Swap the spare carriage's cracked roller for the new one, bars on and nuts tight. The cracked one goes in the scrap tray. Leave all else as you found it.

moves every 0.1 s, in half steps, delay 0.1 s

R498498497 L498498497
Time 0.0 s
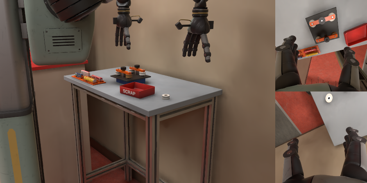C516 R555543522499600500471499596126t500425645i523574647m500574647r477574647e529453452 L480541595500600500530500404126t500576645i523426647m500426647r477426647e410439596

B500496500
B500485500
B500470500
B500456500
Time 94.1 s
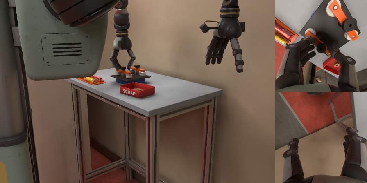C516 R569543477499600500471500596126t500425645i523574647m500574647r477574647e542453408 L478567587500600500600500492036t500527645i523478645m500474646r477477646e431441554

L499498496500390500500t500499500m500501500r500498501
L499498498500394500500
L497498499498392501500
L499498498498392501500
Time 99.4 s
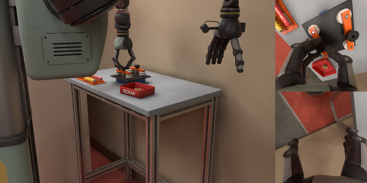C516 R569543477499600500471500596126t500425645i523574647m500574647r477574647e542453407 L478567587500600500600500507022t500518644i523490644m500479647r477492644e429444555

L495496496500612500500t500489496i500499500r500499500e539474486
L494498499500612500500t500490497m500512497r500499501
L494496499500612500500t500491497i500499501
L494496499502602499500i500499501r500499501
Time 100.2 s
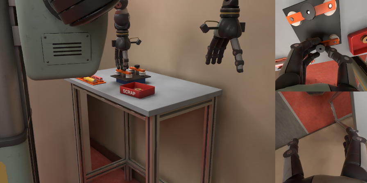C516 R569543477499600500471499596126t500425645i523574647m500574647r477574647e542453408 L478567587500600500532500405022t500519645i523489645m500479647r477490645e440435550

Lt500497499m500505498
Lt500498500i500500499m500502500r500500499
L497498499500496500500t500500499i500501499m500499500
L497498499500484500500i500500499m500499500
L499500498500468500500t500500499i500499500m500499500r500499500
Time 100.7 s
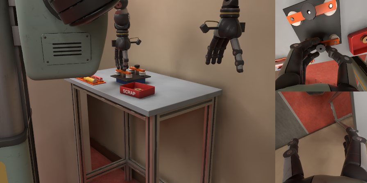C516 R569543477499600500471499596126t500425645i523574647m500574647r477574647e542453408 L478567587500600500533500406025t500521646i523488645m500478647r477489645e440436550

L499498498500438500500t500501500i500498501m500498500r500498501
L499498498500410500500t500503500i500496501m500496500r500496501
L499498498500394500500t500507500i500490501m500494500r500490501
L499498498500392500500t500507500i500490501m500496500r500489501
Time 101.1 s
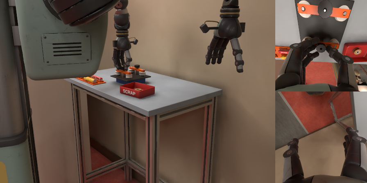C516 R569543477499600500471499596126t500425645i523574647m500574647r477574647e542453408 L478567587500600500563500422027t500522645i523487645m500477647r477488645e436438552

L499496496500390500500t500504500m500499500r500491501
L499496496500390500500t500500499i500496500m500502499
L498498497500392500500r500497500e482524512
L498498497498392501500t500499500r500498500
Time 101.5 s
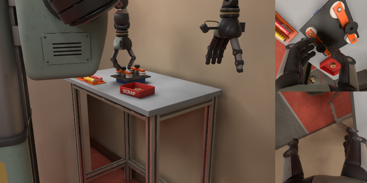C516 R569543477499600500471499596126t500425645i523574647m500574647r477574647e542453408 L478567587501600500600499502037t500528645i523477646m500473647r477477646e428444555

L499498498498392501500i500499500
L499498498500390500500
L499498498501392502500
L498498497498394501500
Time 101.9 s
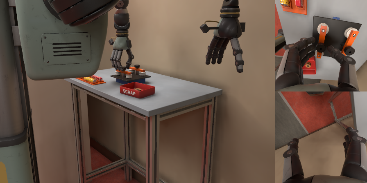C516 R569543477499600500471499596126t500425645i523574647m500574647r477574647e542453408 L478567587501600500567500575035t500527645i523475646m500475647r477475646e423449558

L498498497500392500500
L498498497500390500500
L498496497498390501500
L499498498498390501500
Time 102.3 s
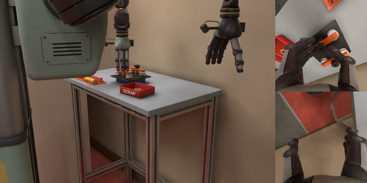C516 R569543477499600500471499596126t500425645i523574647m500574647r477574647e542453408 L478567587500600500493500600035t500527645i523475646m500475647r477475646e419455560

L499498498500392500500
L498498497500390500500
L498498497498390501500e495522506
L498498497498390501500
